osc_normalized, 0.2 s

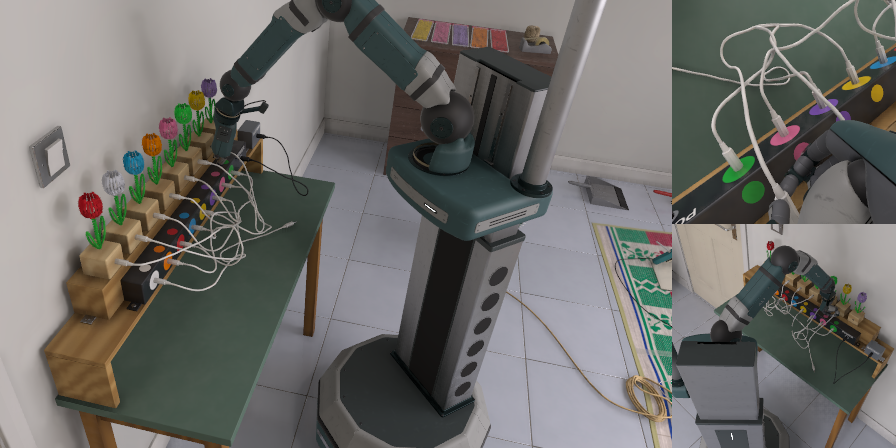R 402 -486 240, -15 -71 -69, 52 54 -66, 0, tips 18 35 106, 19 55 107, 7 45 62. Base. Camera 877 855 1040, -44 -68 -59, -86 50 7

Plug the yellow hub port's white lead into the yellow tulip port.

[0.018, -0.018, 0.003, 0.010, 0.012, 0.013, 1.00, 0.000, 0.000, 0.000, 0.000, 0.000, 0.000, 0.000, 0.000, 0.000, 0.000, 0.000, 0.000]
